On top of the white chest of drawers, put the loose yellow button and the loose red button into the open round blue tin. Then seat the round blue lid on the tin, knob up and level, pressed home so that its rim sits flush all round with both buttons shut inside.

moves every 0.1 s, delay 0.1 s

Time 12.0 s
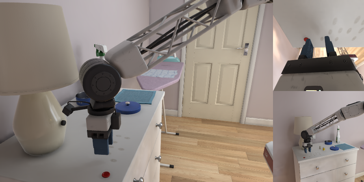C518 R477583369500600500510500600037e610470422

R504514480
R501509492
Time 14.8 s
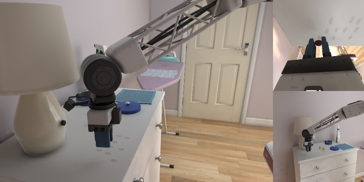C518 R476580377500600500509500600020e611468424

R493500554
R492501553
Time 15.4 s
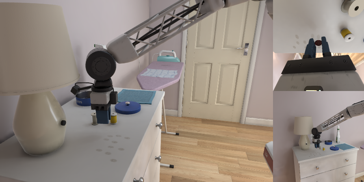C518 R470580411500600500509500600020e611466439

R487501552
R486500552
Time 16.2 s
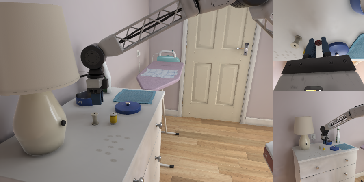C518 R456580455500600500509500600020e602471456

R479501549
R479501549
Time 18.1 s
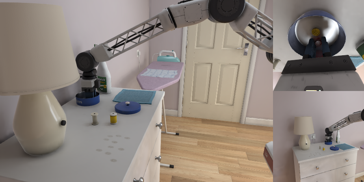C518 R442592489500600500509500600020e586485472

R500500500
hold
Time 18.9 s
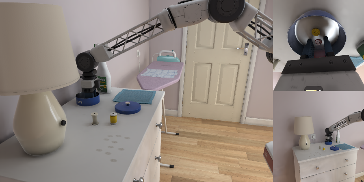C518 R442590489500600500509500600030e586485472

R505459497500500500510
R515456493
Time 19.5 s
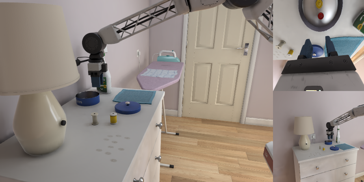C518 R454570483500600500510500600040e600471469

R546509477
R546512477
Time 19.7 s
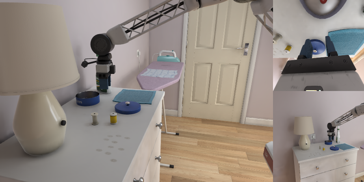C518 R464572478500600500510500600040e608465467

R545512478
R541514480
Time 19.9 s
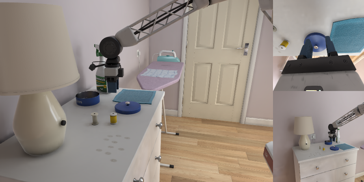C518 R474575473500600500510500600040e615461465

R536516482
R526517487
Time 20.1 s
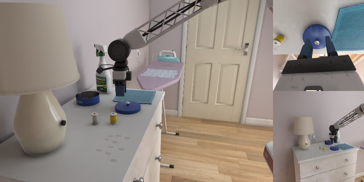C518 R483578469500600500509500600040e621457463

R514515493
R506510498
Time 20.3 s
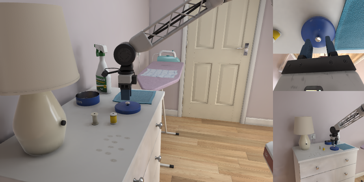C518 R488581467500600500509500600040e625456462

hold
R500500500
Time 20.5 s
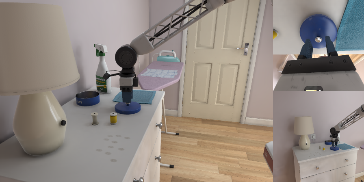C518 R489583467500600500509500600040e625456462

hold
R499501500
R499506500
R500512500
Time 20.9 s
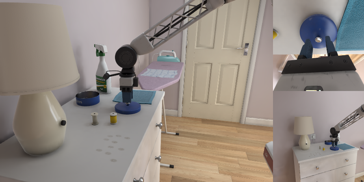C518 R488583467500600500509500600040e625456462

R500515500
R500515500
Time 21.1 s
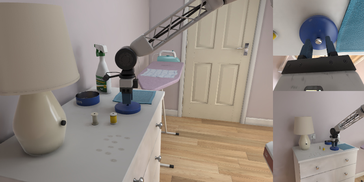C518 R488585467500600500510500600040e624457462

R500510500
hold
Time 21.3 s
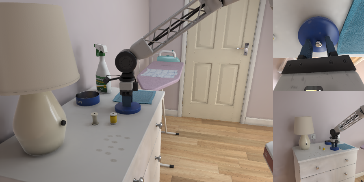C518 R488589467500600500509500600040e622458462

hold
R500501500500500500460
hold
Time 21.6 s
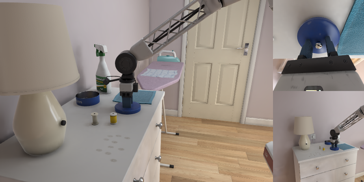C518 R488589467500600500509500600040e622458462

hold
hold
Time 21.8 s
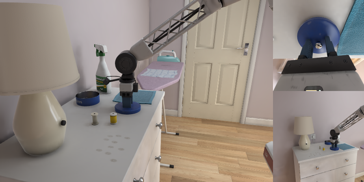C518 R488589467500600500509500600031e622458462

hold
hold
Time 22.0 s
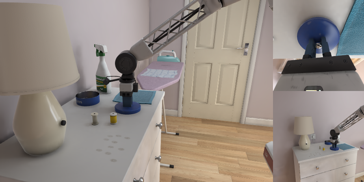C518 R488589467500600500510500600019e622458462

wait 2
R499492501
R495482503
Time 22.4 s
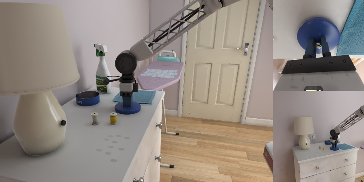C518 R488589467500600500510500600019e622458462

R482474508
R470474514
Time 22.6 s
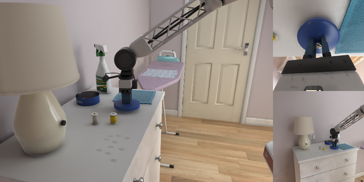C518 R487584467500600500509500600019e623457462

R460479519
R455485521
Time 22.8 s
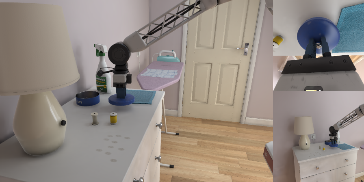C518 R479579471500600500510500600019e620458463

R453491521
R452491522
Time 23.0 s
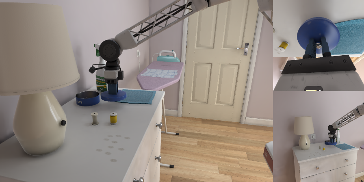C518 R469576475500600500509500600019e614462465

R452493522
R453493522
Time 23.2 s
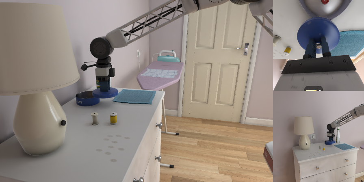C518 R459575480500600500510500600019e606467467

R455496521
R459500519
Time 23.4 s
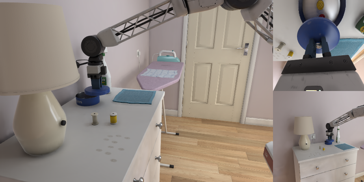C518 R449573484500600500509500600019e598472469

R470506514
R483511508
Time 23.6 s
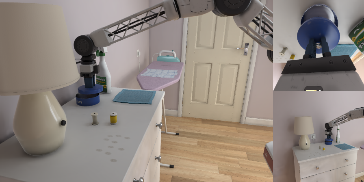C518 R441574488500600500509500600019e591478471

R493507503
R498502500
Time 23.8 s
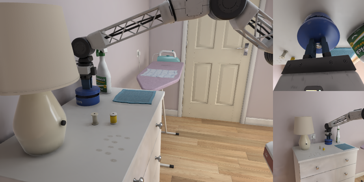C518 R438576489500600500510500600019e587482472

hold
hold
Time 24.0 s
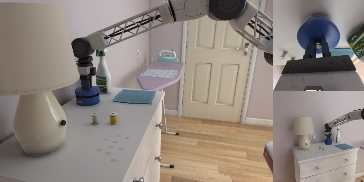C518 R438576489500600500510500600019e587482472

R500504500
R500508500
R500509500
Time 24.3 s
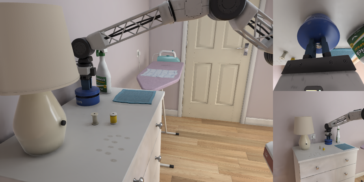C518 R438577489500600500510500600019e587482472

R500507500
R500506500
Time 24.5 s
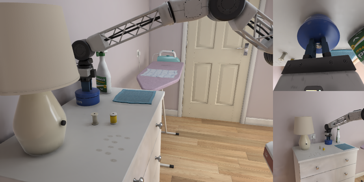C518 R438579489500600500509500600019e586483472

R500506500
R500504500
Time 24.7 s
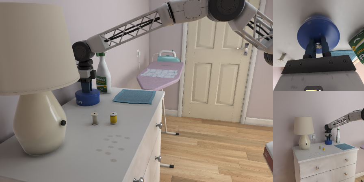C518 R438580489500600500509500600019e586483472

hold
hold
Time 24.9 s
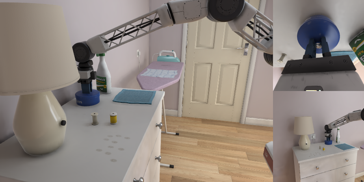C518 R438581489500600500509500600019e586484472

R500504500
R500509500
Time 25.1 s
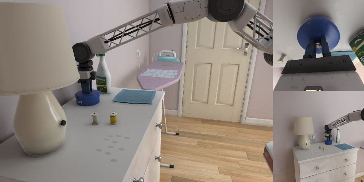C518 R438581489500600500509500600019e586484472

R500512500
R500512500
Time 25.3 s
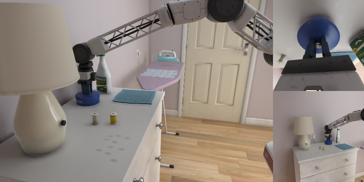C518 R438583489500600500509500600019e585484472

R500512500
hold
R500507500
R500502500
R500501500
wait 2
R500500500500500500510
R500500500500500500507
hold
